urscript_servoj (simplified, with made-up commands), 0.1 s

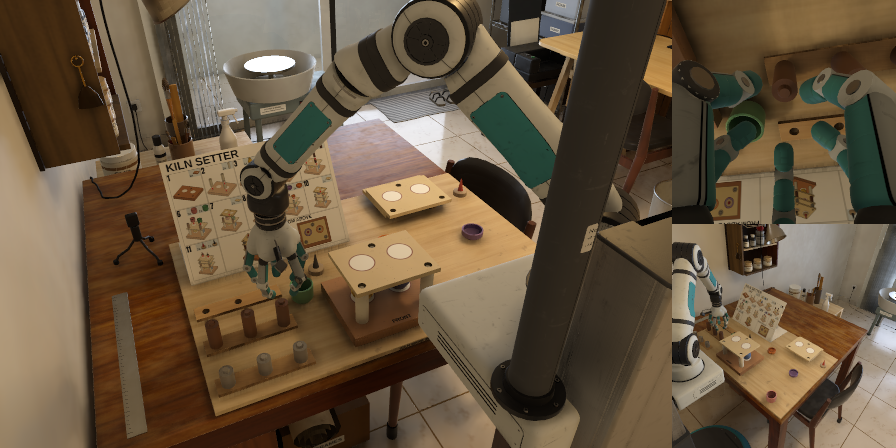R joints -43 37 102 0 42 15, 457 370 138, 0 -1 -100, 88 47 0, 55, tips 0 -40 147, 31 -10 147, 19 26 147, -20 27 147, -31 -10 147. Torso joints 740. Base. Camera -374 554 860, 77 -29 -57, -38 -93 -4
servoj([-0.7511, 0.6408, 1.7729, -0.0068, 0.7277, 0.2671])
rq_move(166)
set_thumb([0.000, -0.040, 0.147])
set_index([0.031, -0.010, 0.147])
set_middle([0.019, 0.026, 0.147])
set_ring([-0.020, 0.027, 0.147])
set_little([-0.031, -0.010, 0.147])
set_torso([0.740])
set_base([0.000, 0.000, 0.0000])

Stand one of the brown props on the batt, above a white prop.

servoj([-0.7513, 0.6398, 1.7745, -0.0057, 0.7256, 0.2660])
rq_move(176)
set_thumb([0.000, -0.034, 0.147])
set_index([0.029, -0.010, 0.147])
set_middle([0.018, 0.025, 0.147])
set_ring([-0.019, 0.025, 0.147])
set_little([-0.029, -0.010, 0.147])
set_base([0.000, 0.000, 0.0003])
